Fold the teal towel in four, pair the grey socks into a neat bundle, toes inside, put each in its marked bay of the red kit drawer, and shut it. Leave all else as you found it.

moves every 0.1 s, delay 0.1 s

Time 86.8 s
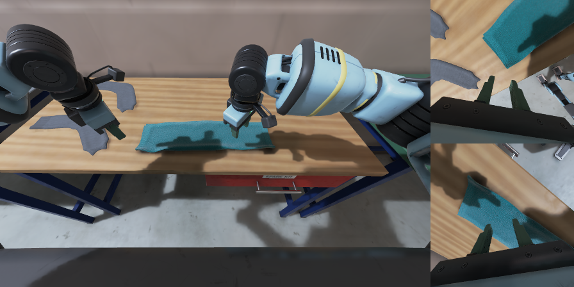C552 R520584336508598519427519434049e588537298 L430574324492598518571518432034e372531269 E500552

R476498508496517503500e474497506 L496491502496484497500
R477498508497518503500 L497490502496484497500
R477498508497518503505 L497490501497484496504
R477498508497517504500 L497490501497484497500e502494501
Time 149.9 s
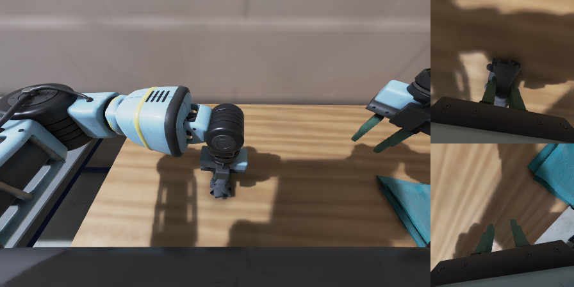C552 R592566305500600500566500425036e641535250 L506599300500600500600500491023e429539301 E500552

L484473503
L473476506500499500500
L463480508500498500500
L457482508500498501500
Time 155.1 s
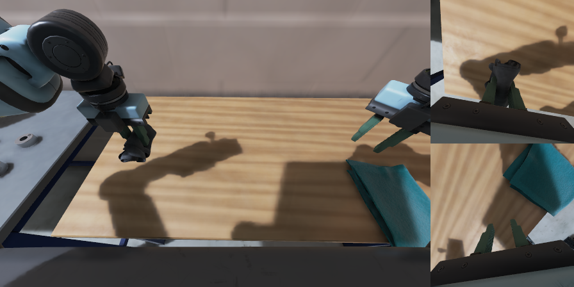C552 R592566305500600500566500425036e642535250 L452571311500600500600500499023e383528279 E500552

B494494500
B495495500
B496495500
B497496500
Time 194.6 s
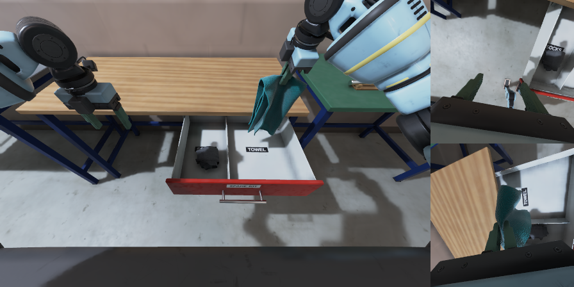C552 R558566368500595532500532405009e602545293 L424576330500600500600500500080e374531272 E500552

R500550508510500500500
R500547502509500501500
R499543490504499501500e515522487
R500539479499499500500
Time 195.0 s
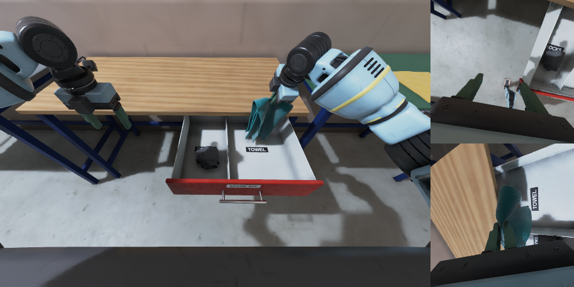C552 R559587370500590544499544410009e607557288 L424576330500600500600500500080e374531272 E500552

R500536472495500500500
R500535469493500500500
R500534469491500500500
R500535469490500500500
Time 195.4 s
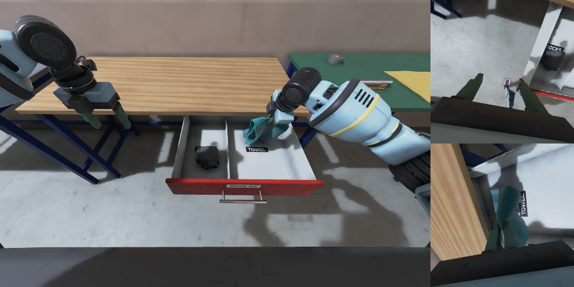C552 R558604356500594535500535406009e612563282 L424576330500600500600500500080e374531272 E500552

R500534469489500500500
R500533469489500500500
R500531470489500500500
R500529472490500500500
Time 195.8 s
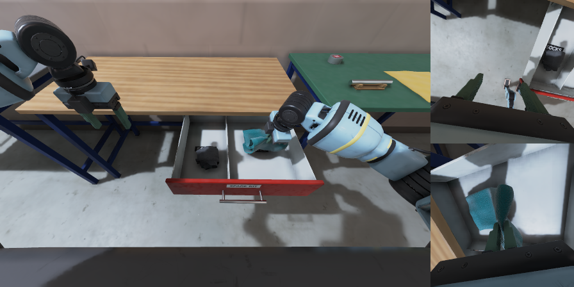C552 R558617344500597523500523403009e614569278 L424576330500600500600500500080e374531271 E500552

R500528473490500500500
R500527474489500500500
R500526476490500500500e500506496
R500524478491500500500
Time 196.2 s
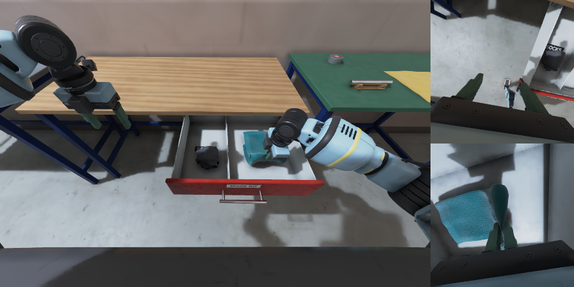C552 R558629333500600508499508400009e614573275 L424576330500600500600500500080e374531271 E500552

R500518483493500500500
R500511489496500500540
R500505495498500500540
R500502498499500500533
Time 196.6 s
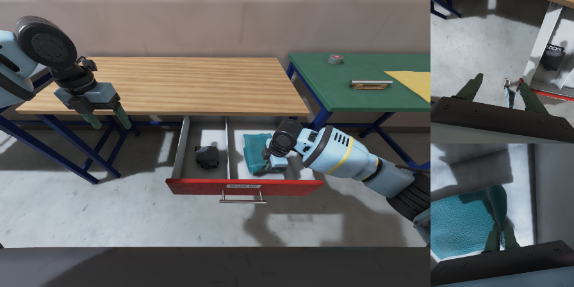C552 R558636327500600501499501400025e614575274 L424576330500600500600500500080e374531272 E500552

R500500500
hold
hold
R500499500
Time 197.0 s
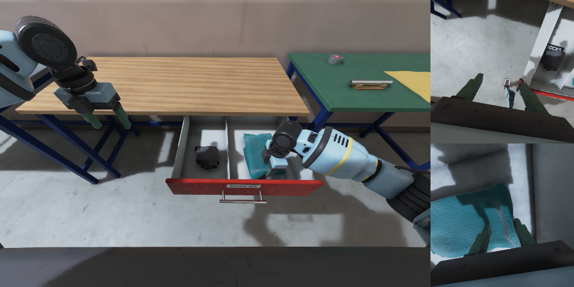C552 R558636327500600500499500400051e614575274 L424576330500600500600500500080e374531272 E500552

R500495499
R500490497
R500482495
R500475492500500500494
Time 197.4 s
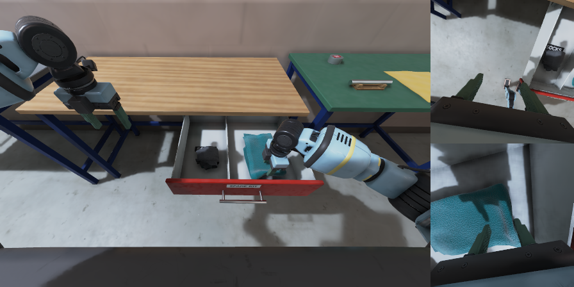C552 R558632325500600500500500400051e616574274 L424576330500600500600500500080e374531272 E500552

R498468489
R494463487500500500486
R489462484
R484462482499500500489
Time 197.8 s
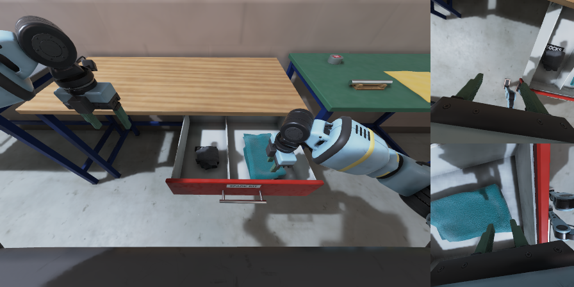C552 R555615319500600501499501400028e618569275 L424576330500600500600500500080e374531272 E500552

R478469477
R472479473500500500477e490492512
R467490469e487490515
R464497468e483492517
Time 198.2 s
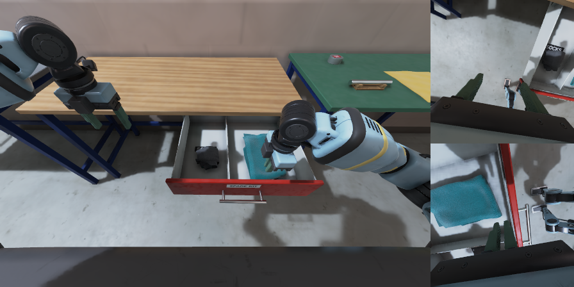C552 R544607309500600501499501400000e614566280 L424576330500600500600500500080e374531272 E500552

R464500468499499500500e478498517
R467500472e478495517
R475500479499500500500e482494514
R485500486
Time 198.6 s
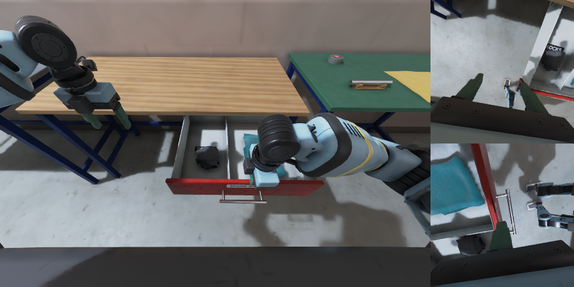C552 R530607297500600500500500400000e605563287 L424576330500600500600500500080e374531272 E500552

R493500493
hold
hold
R501500504500502500500
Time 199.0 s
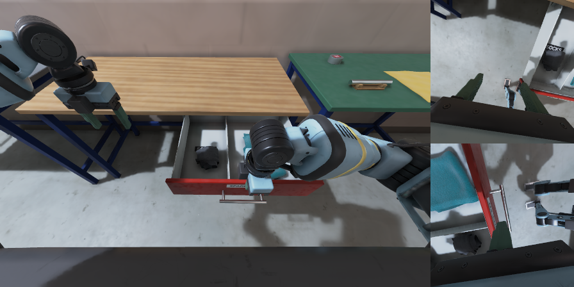C552 R528607295500600500500500400000e604564288 L424576330500600500600500500080e374531272 E500552

R502500508500506500500
R504500514500511500500
R506501520500514500517
R506501523500517500500
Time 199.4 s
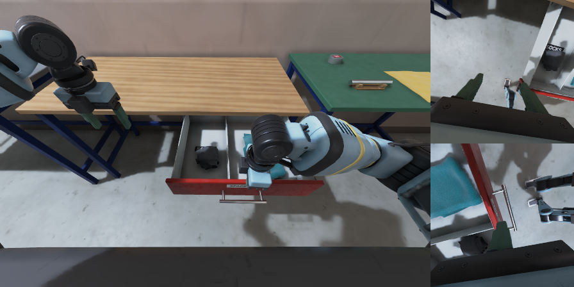C552 R530607302500600500482500402013e604564287 L424576330500600500600500500080e374531272 E500552

R506500525500518500519
R506500525500518500500
R507500525500518500507
R507500525500518500500
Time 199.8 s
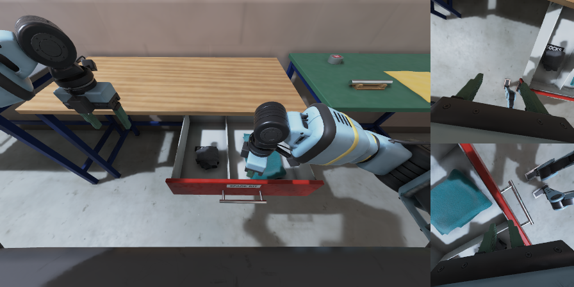C552 R533607313500600499456499410032e605563287 L424576330500600500600500500080e374531272 E500552

R506501525501518500507
R506502524501518500500
R506503524501518500500
R505507523501518499500
